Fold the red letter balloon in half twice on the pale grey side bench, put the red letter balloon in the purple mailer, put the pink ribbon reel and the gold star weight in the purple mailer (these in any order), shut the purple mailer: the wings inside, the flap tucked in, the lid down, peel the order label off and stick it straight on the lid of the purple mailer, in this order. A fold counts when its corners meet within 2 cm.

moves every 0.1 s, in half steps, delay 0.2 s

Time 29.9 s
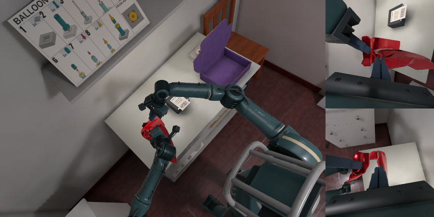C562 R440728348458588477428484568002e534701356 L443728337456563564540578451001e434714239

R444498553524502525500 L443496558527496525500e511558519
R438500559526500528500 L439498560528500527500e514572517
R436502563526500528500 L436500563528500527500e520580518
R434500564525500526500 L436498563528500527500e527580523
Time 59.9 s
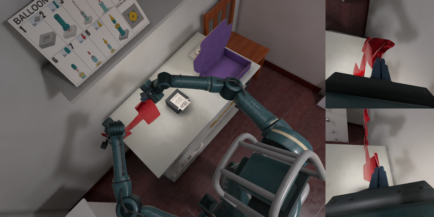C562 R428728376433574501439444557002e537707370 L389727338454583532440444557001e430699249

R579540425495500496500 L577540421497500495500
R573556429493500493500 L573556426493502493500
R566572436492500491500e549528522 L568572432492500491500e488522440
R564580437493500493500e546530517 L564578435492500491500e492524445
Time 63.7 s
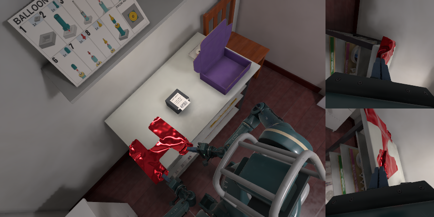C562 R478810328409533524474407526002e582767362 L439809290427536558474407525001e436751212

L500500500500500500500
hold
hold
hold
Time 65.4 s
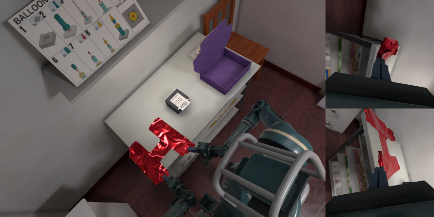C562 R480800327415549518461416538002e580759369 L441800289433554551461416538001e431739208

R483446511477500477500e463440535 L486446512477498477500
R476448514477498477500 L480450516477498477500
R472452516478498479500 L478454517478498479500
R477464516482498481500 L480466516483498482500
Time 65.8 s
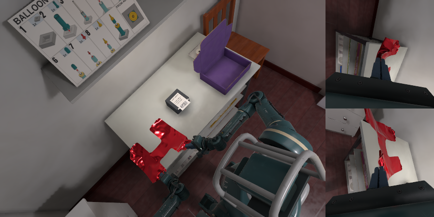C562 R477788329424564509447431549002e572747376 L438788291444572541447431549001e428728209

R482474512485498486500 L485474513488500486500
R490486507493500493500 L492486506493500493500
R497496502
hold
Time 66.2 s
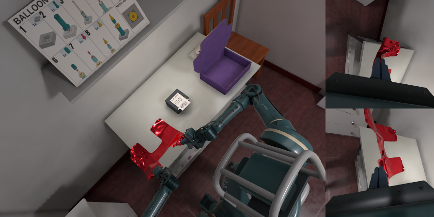C562 R472781332432574500439444556002e568740378 L435781294453582532439443556001e427723210

hold
hold
hold
hold
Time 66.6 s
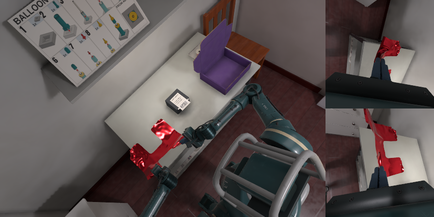C562 R472781332432574500439444556002e568740378 L434780294453582531439444556001e427723211

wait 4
B502500500
B512500500
B525500500
B534500500
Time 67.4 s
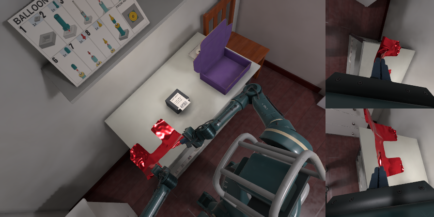C562 R471780333432574500439444556002e567740379 L434780294453582532439443556001e425723212

B530500500
B515500500
hold
L503496498
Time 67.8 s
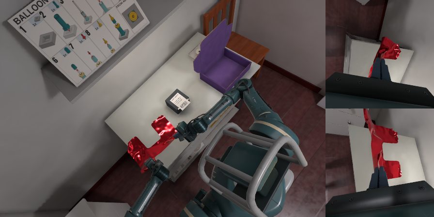C562 R462781341433574500439444556002e558740387 L425781303453583531439444556001e417723220

hold
hold
hold
hold
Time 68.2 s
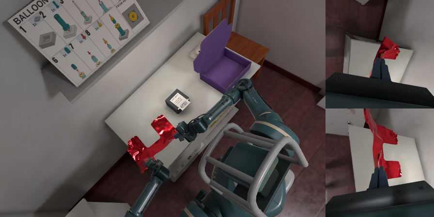C562 R463781340432574500439444556002e559740387 L425781302453582531439444556001e418723219

hold
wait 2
R493502507497500495500 L490502507497500495500
R485506517490502490500 L480506513490502490500
R475510527485502486500 L469510521485502486500
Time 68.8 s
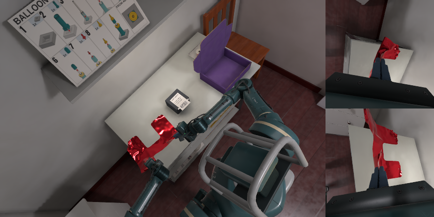C562 R463781340433574500439444556002e559739387 L425781302453583531439444556001e418723219

R469512533483502482500 L459512528483502482500
R464516536483502482500 L456516532483502482500
R464520536484502484500 L459522532484502484500
R463526535487500487500 L460526534487500487500
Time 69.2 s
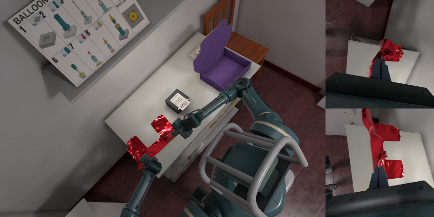C562 R457783346441581493434458562002e554736387 L418783307463590523434458562001e417722225

R464526536490500490500 L463526535490500490500
R470522530492500491500 L471524529493500493500
R480516521494500494500 L479518519494500494500
R491508511 L490508510
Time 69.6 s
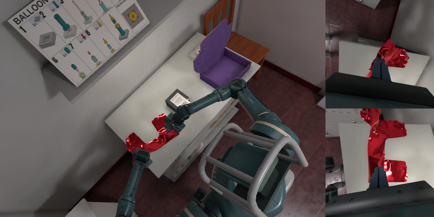C562 R449789354449585486431470565002e548737385 L410788314472595515431470566001e417723234

hold
R500500500 L500500500
hold
hold
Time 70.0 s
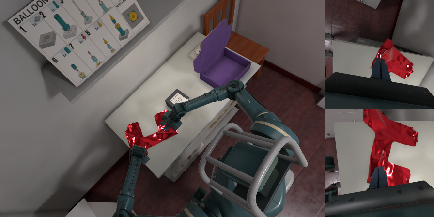C562 R447790356451585484430472566002e547737384 L408790316474596513430472566001e417724236

hold
hold
hold
hold
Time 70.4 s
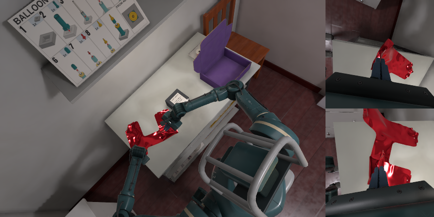C562 R447790356451585484430472566002e547737384 L408790316474596513430472566001e417724236

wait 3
R513494491502500503500 L513494491504500502500
R527486479506500506500 L529486483507500507500
R544478465512500511500 L549476472511500512500
R555478460515500514500 L560476464515500514500e500492461
R561488454517500518500 L563486457517500518500e501498456
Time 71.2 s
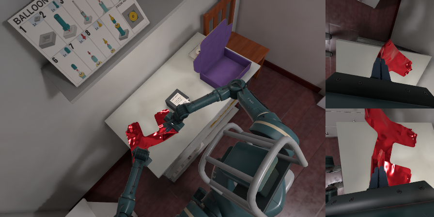C562 R453787352447584488432466564002e552737386 L414787313469594517432466565001e417723231

R560502452521500520500 L561500454519500521500e504508459
R555516453523500523500 L558514454522500521500e507524461
R552524455521500524500 L553522454522500521500e511536466
R545534460519500521500 L548534460521500520500e510540476
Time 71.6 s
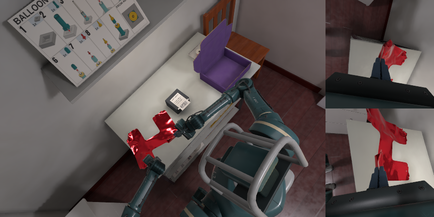C562 R465787342435576500438447558002e562742387 L427787304455584530439447559001e417725222

R538542467518500519500 L538542467518500517500
R533550473516500516500 L533548473515500514500
R528550477515500514500 L528548477515500514500
R523552480515500514500 L524550482515500514500
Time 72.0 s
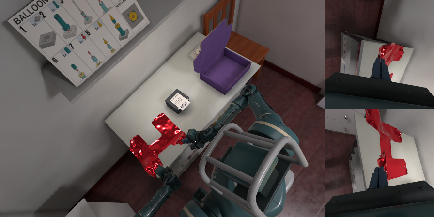C562 R474795334425565509447432551002e570753382 L436795296445573540447432551001e420734218

R518548483516500516500 L519548485515500514500
R514548485516498516500e520534472 L514546488516500516500
R510544490516498516511e515528475 L510542490516500516511
R506528494 L506528494
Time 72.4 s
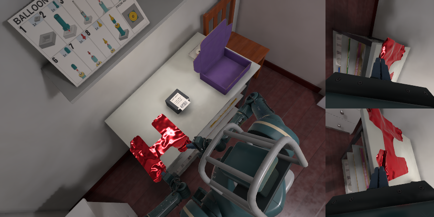C562 R479806331418555515455422543002e575762376 L440805292438562547455422543001e424744218

R503512498504500502518 L502512496502500503519
hold
R500502500500500500516 L501502502500500500516
R500502500 L501502502
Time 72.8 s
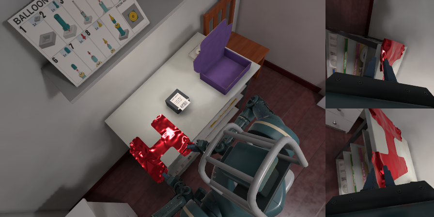C562 R480810330416551517458418539025e576764373 L441809291435557550459418540025e425747218

R500502500500500500516 L502502499500500500516
R500502500 L502502499
R503502498 L503502498
R516498484495500496500 L514498485497500495500
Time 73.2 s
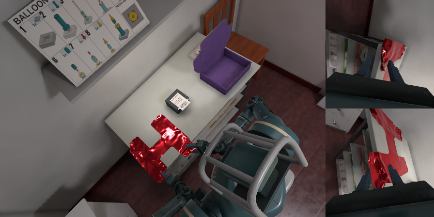C562 R480810330416551517458418539049e577764373 L441809291435557550459418540049e426748219

R526492475492500491500 L525492473492500491500
R521476478488502486500 L521476478487500487500e492480491
R510462490484502484500 L509462489484500484500e485466496
R500448500483500482500 L500450500483500482500e482456495
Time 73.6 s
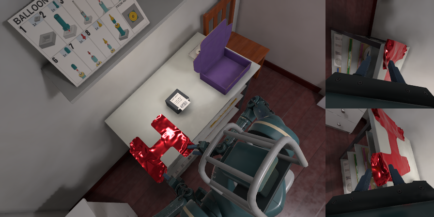C562 R484808326419557514454423544049e577764374 L445807288438564547454423544049e425746217

R494442506483498482500 L494442506482500483500e479452497
R481436518481500479500 L481436518480500482500
R470438527478500479500 L470438527478500479500
R469444529480500482500 L470446527482500481500
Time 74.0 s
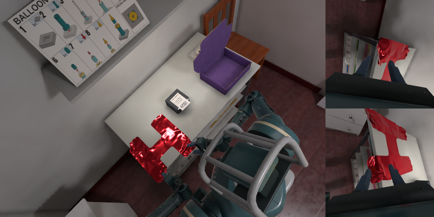C562 R482796328428569507444436553049e572756380 L443796289448576537444436553049e421736216

R477460523485500486500 L479462522485500486500
R488478511492500491500 L489480512
R495492503 L496494505
hold
